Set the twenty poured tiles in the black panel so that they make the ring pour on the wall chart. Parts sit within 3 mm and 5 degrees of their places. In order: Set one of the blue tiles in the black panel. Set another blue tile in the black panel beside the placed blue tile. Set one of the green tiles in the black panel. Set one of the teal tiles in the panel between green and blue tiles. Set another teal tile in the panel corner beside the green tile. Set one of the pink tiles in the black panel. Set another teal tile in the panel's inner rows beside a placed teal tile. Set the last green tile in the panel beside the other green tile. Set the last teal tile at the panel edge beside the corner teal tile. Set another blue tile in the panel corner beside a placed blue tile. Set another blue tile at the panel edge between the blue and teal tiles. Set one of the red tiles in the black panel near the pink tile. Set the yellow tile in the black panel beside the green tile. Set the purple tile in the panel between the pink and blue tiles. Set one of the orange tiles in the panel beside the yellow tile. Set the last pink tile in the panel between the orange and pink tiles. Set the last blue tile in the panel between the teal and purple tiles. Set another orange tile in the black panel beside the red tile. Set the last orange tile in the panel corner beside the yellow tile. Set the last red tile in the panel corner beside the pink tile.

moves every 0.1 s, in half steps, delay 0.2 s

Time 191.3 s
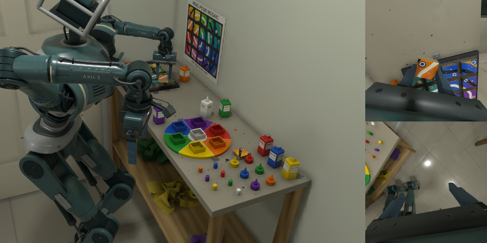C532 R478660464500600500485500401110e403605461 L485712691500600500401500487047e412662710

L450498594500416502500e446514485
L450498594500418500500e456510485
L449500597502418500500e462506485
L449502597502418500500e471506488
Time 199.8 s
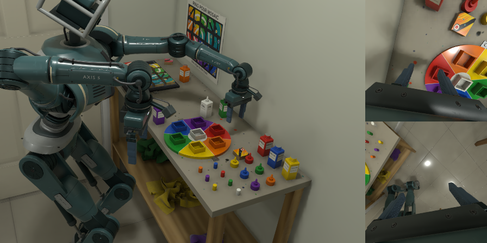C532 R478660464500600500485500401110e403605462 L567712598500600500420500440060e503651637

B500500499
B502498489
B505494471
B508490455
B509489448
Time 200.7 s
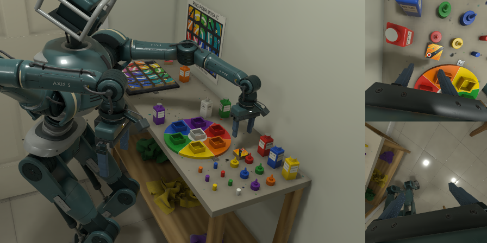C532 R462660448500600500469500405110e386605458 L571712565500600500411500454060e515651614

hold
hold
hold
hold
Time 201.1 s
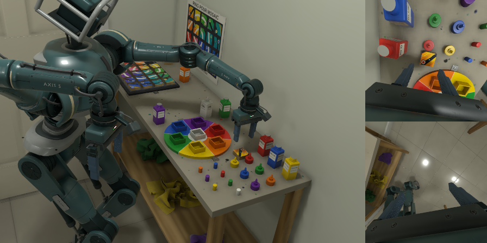C532 R461660447500600500468500405110e386605458 L571712564500600500411500455060e515651613

hold
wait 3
L499532494
L498562488
L498566490
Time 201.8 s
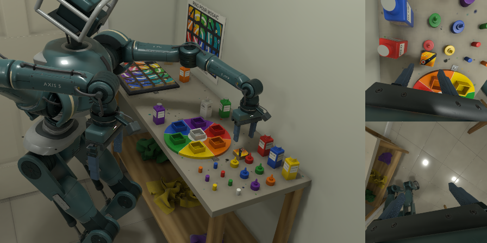C532 R460660447500600500468500405110e386605458 L571714563500600500411500455060e515652613

L499548496
L500536500500500500500
L500530500
L500520500
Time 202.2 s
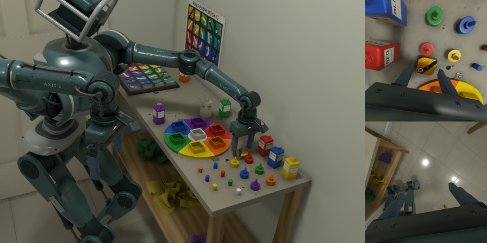C532 R461660447499600500468500405110e386605458 L571726562500600500411500455060e515658610

L500512500500500500480
hold
hold
hold
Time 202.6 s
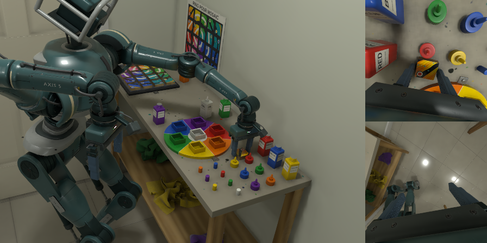C532 R461660447499600500468500405110e386605458 L571729562500600500411500455048e514660609

hold
L500500500500500500492
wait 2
L499498504
L497496507
L499492504
L498490500
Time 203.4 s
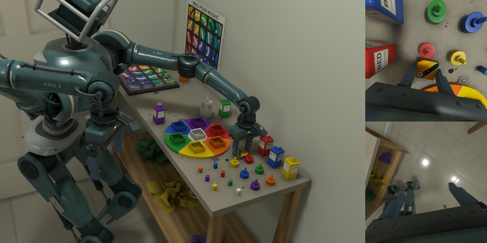C532 R461660447499600500468500405110e386605458 L571729562500600500411500455047e515660611

L500484500
L500480502
L500480500
L500480500
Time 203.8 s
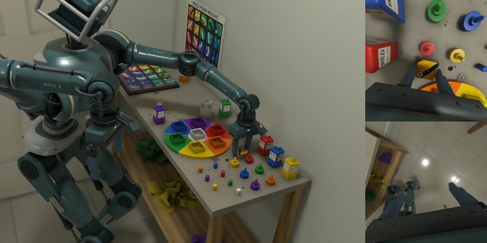C532 R461660447499600500468500405110e386605458 L570726563500600500411500455047e515658612

L500474500
L497464505
L487444525500494500500
L474430550500488500500
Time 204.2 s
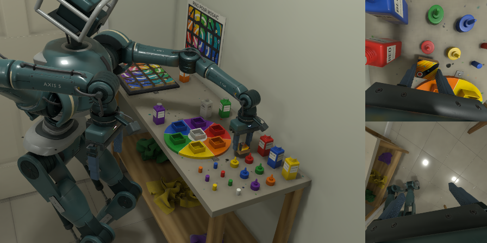C532 R461660447499600500468500405110e386605458 L570721563500600500411500455047e515655613

L460430580498482500500
L449440598498478502500
L443452610500474502500
L442460612500474502500
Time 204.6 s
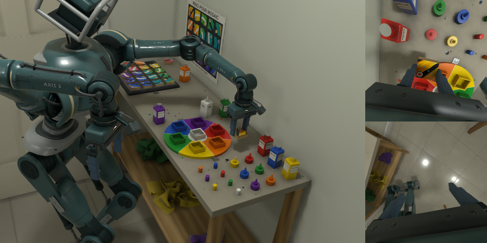C532 R461660447499600500468500405110e386605458 L564707575501600500415501447047e514644636

L440468613500474502500e451480617
L440472615500474502500e442488612
L439476617500474502500e433498608
L441480617500474502500
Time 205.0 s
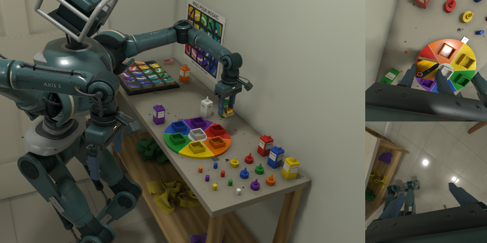C532 R461660447499600500468500405110e386605458 L551699599501600499427500432047e503640662

L439484617502474502500
L439484617502472502500
L441486617500472502500
L441488619500474502500
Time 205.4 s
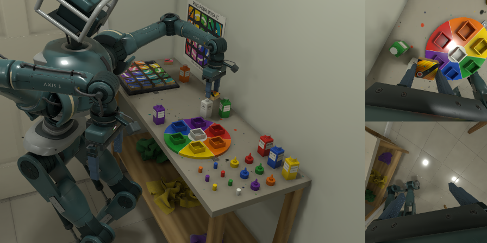C532 R461660447499600500468500405110e386605458 L538695624501600500442500419047e486645683

L439490619502474502500
L437490619502472502500
L439492619500472502500
L439494619500474502500
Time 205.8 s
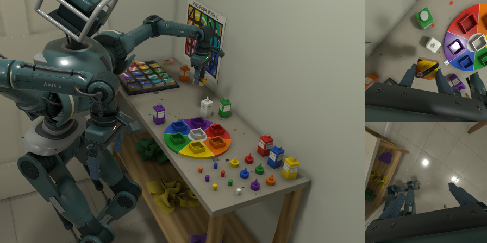C532 R461660447499600500468500405110e386605458 L525692649501600500459500409047e465656696

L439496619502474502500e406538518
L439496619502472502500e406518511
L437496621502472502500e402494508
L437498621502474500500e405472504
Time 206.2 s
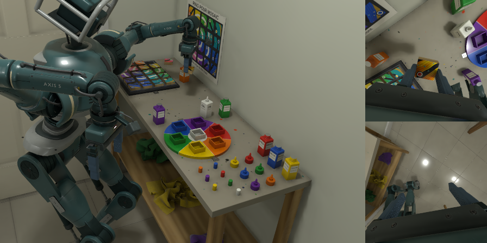C532 R461660447499600500468500405110e386605457 L512691674500600499477499403047e445665700

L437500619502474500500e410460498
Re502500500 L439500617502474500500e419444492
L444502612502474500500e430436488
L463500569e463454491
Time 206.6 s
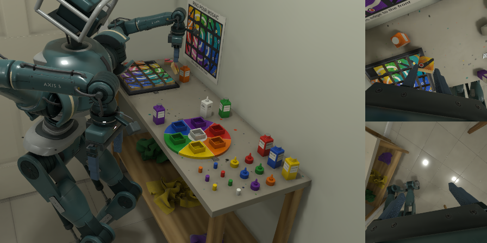C532 R461660447499600500468500405110e386605458 L499691699500600499497499400039e425657699

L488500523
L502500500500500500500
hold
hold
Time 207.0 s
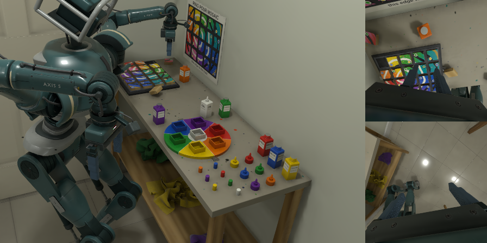C532 R461660447499600500468500405110e386605457 L493691711501600500506500400039e420651698

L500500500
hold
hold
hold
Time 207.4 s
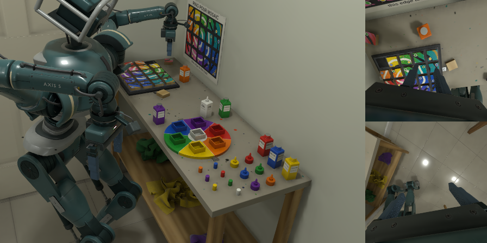C532 R461660447499600500468500405110e386605457 L493691711500600500506500400039e420651698

hold
L499488494500504502525e504482499
L496478482500512508500e508464498
L493474457501528522500e522442497
L492480432503544534500e540430496
L491498416507556543500e558424492
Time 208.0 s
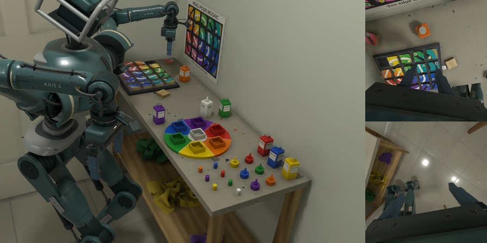C532 R461660447499600500468500405110e386605457 L492688708496600500500500400056e423644698

L490516412512560547500e573426487
L488538415516560546500e585442486
L492560422519556541500e599462485
L495580438519546531500e601484487
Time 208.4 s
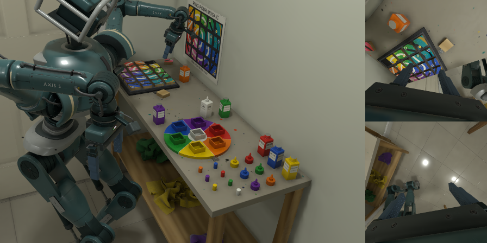C532 R461660447499600500468500405110e386605458 L490688691467593516459501409064e438629696

L496594450517536523500e597524494
L495596466511524514500
L496588480506514509500
L498564492
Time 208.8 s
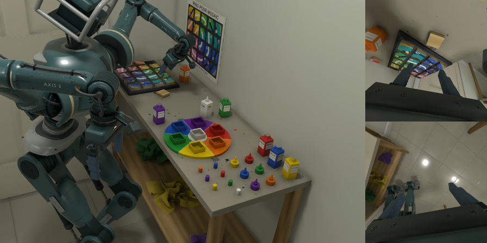C532 R461660447499600500468500405110e386606457 L489706678457581540432500427064e457633694

L500540498500502500500
L500520500
hold
hold
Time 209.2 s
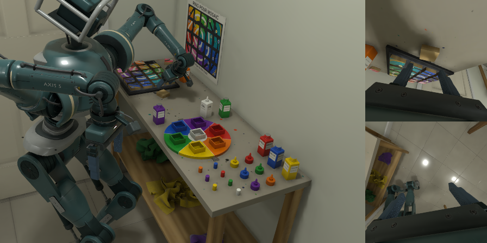C532 R461660447499600500468500405110e386606458 L489718676457579544429500430064e462640695

hold
hold
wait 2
L502522498
L502542498
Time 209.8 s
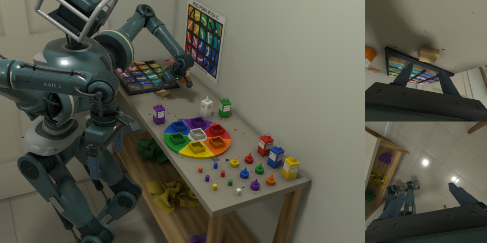C532 R461660447499600500468500405110e386606458 L489718676457579544429500430064e462640695

L502544500
L500534500
L500524500
L500514500500500500476
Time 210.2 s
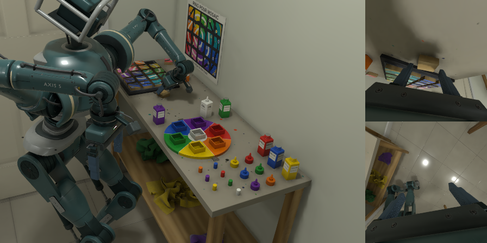C532 R461660447499600500468500405110e386606458 L489727676457579544429500430064e464646695

hold
hold
hold
hold
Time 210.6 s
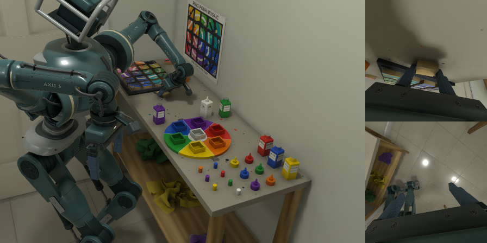C532 R461660447499600500468500405110e386606458 L489728676457579544429500430048e464648695

hold
L500500500500500500492
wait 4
L500488500
L500476500
L502466500
L502462500
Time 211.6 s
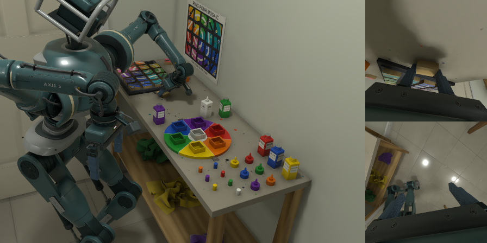C532 R461660447499600500468500405110e386606458 L489727676457579544429500430047e464646695

L504472499495496495500
L507486496487492484500
L514494491473486469500
L522498487460482455500
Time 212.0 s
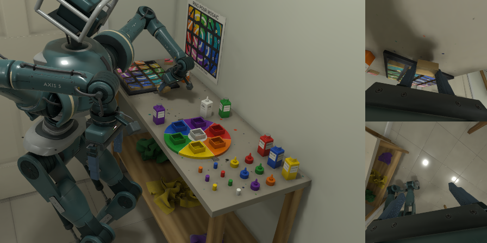C532 R461660447499600500468500405110e386606458 L490720676458582540430500428047e461638695

L527498484453478442500
L532498485452474435500
L536496484453472430500e384472492
L538496486456472427500e387498495
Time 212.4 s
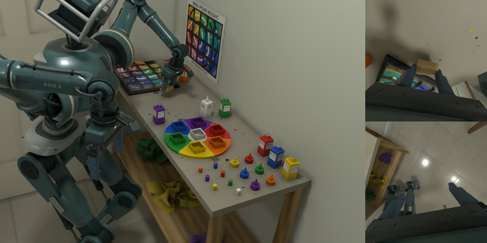C532 R461660447499600500468500405110e386606457 L495720673487599510442501419047e442622692

L538494488462474424500e397516495
L537494490466474425500
L531494493472476432500
L526494497479480441500
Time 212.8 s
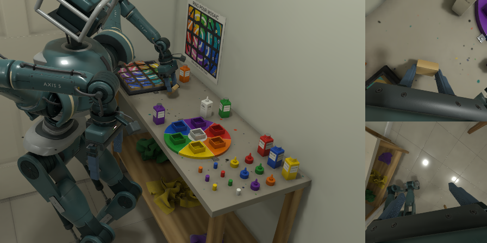C532 R461660447499600500468500405110e386605457 L502719670541589482460500408047e420624692

L518498498487486458500
L510502500493490475500
L504504501496496489500
L502502500e494510501
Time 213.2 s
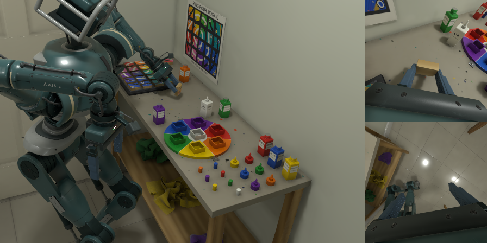C532 R461660447499600500468500405110e386605457 L507719669574564479473500404047e414632692

Le502498500
hold
hold
hold
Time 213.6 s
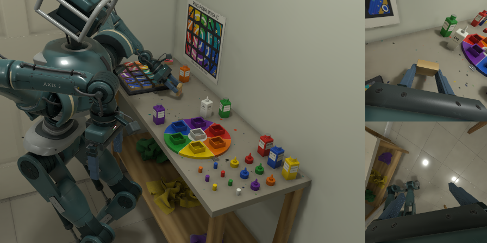C532 R461660447499600500468500405110e386606458 L508719670576562479473500404047e413633693

hold
L500512500
L498524500
L498526500
L500520500
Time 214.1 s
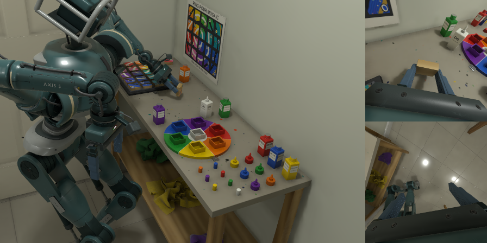C532 R461660447499600500468500405110e386606458 L508721669576562479473500404047e415633693

L500512502502500500500
L500508500
hold
L500502500500500500517
